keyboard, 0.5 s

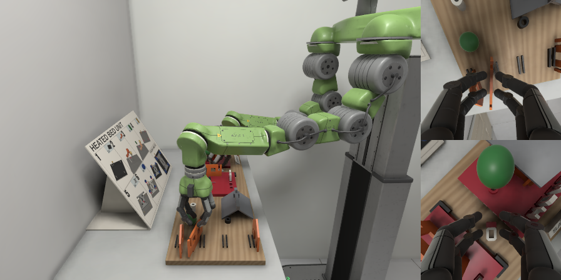R 30 529 1169, -26 93 27, 72 -1 69, 29, tips 18 -23 147, 18 23 147, -18 23 146, -18 -23 146. L -45 480 662, 0 100 0, 96 0 -28, 13, tips 18 15 147, 18 -15 147, -18 -15 147, -18 14 147. Base. Camera 582, 0 33 95, 100 1 0

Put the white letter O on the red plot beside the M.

R> f11 w1 ring 0 1 1
